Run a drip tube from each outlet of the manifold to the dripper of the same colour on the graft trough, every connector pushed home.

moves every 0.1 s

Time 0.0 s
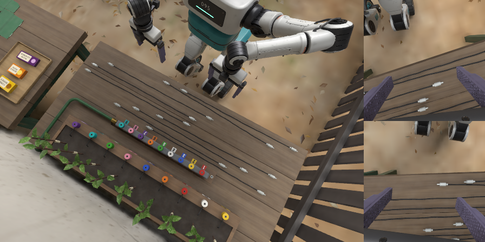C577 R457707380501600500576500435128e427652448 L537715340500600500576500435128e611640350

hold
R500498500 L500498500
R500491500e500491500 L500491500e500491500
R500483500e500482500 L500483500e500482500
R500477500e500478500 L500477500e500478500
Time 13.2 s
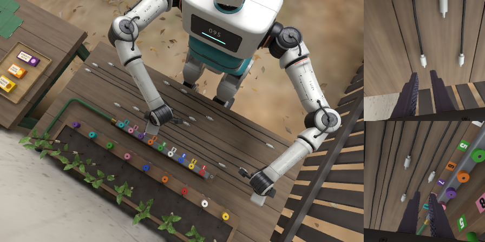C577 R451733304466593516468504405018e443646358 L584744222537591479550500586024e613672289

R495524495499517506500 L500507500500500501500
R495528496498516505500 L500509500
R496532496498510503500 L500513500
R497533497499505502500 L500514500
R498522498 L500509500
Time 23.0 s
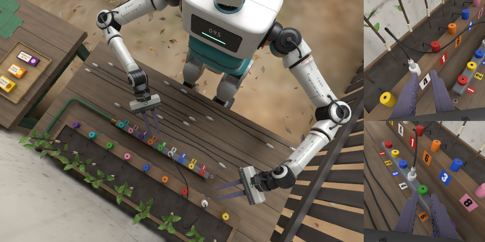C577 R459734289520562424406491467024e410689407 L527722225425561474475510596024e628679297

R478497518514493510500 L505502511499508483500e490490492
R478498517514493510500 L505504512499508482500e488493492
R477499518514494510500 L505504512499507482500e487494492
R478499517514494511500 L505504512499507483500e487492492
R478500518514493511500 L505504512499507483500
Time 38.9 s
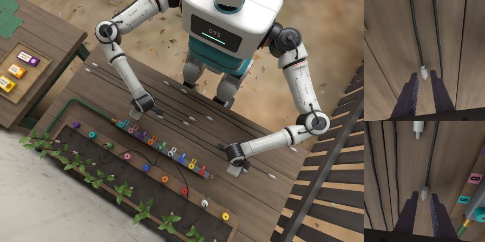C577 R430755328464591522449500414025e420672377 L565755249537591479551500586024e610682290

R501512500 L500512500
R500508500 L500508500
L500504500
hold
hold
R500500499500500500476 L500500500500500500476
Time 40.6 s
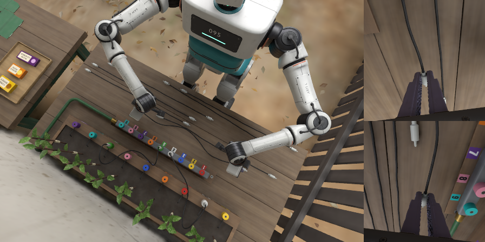C577 R434745323467593518447498415012e421668375 L561747250532593481548502588011e610679289

R516463479488506491500 L487473501502495515500
R515467478487506490500 L488476501503495516500
R515470477487506489500 L488478500503494517500
R516472477487506489500 L488481499503494517500
R516473475486506490500 L488482499503495517500
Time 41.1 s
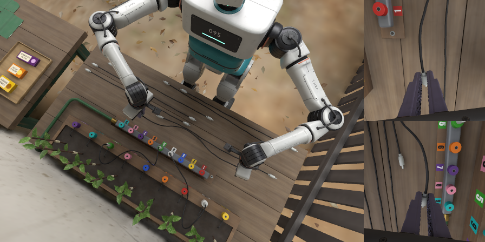C577 R442729312484599500438490422012e418662379 L555735251507599486538510592011e619675292

R517474474486507490500 L488483499503495516500
R517475473486507489500 L488484499503494516500
R517477472486506489500 L487486498503494517500
R518479471487506490500 L487487498503494517500
R519481470487506490500 L487488498503494517500
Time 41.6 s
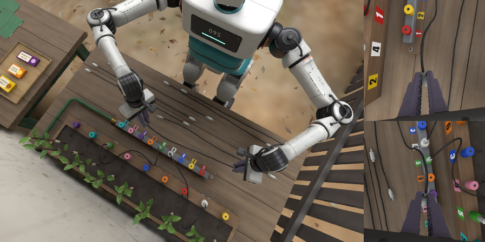C577 R452714296503596473425484436012e417661380 L548726250475596492523514596011e627675296

R520483470486506489500 L487489498503495517500
R520484469486506489500 L487491499503495517500
R520486468486506490500 L487492499503494517500
R521488468486507490500 L486493499503494517500
R522490467486507490500e503508495 L486494498503495517500
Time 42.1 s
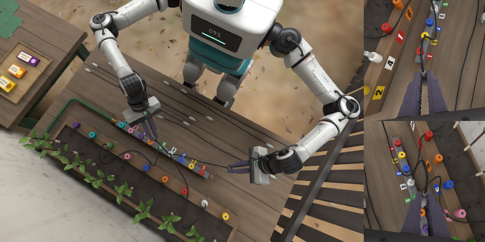C577 R462706280515586451416485448012e419665378 L541721249449586493509514599011e634676301

R522492467486506489500e504510494 L486495498503495517500e507501506
R522494466486506489500 L486497498503494517500e511502510
R522495466486506490500 L486498499502494517500e511502510
R522497466486506490500 L486499499502494517500e509503509
R521499466486507490500 L486501499503494517500e506505507
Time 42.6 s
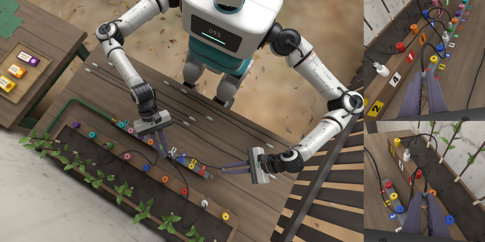C577 R475703260523565427407491463012e423672373 L533719248424564490494508599011e639677306

R522502465486507490500 L485503498503495516500e504505505
R524505463486506490500 L483505498503495516500e501509503
R525509460488505492500 L482509497502495513500e496515500
R525514458492504494500 L481515497501496509500e492517497
R522521461496502497500 L479522497501498505500
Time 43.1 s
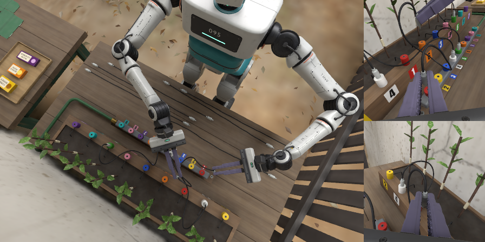C577 R487706241524545414404499473012e436684363 L524722247412545485484501599011e639683307

R517530466 L479530497
R512533472 L481532497
R507531480 L484530497
R503522489 L490521498
R500511496 L496509499
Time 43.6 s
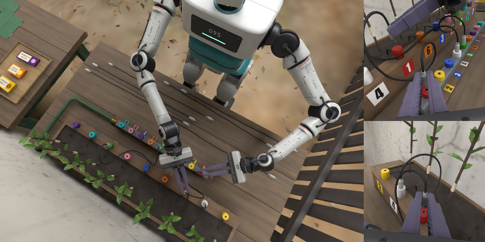C577 R494721226524542412403500474012e452689355 L514738245411542485483500599011e630693304

L499502500
hold
hold
R497504500497500499500 L500503500499500503500
R496508500495500499500 L501506500499500505500
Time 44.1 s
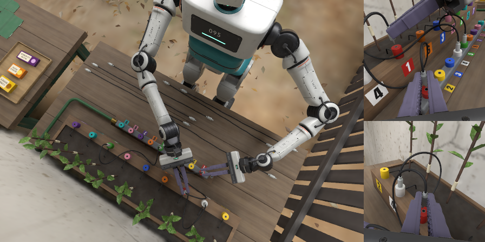C577 R494723226523541412403500474012e452690355 L514739245410541484483500599011e630695304

R497510500 L501509499
R498510500500500500500 L501511500
R498511500502500500500 L501511500500500499500
R497514500503501501500 L502515501
R496518500 L502519501501500497500
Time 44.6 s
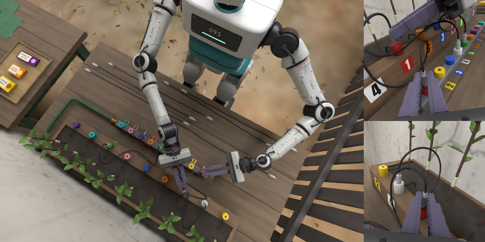C577 R493726226524538411403500474012e453693356 L514742245408537484483501599011e629699306

R495522501505501502500 L503523501502500496500
R494526501506500502500 L503526502502500494500
R493531501507501502500 L504531502503500493500
R491535501509501502500 L505535502503501492500
R490539501511502503500e505495496 L505539503504500491500
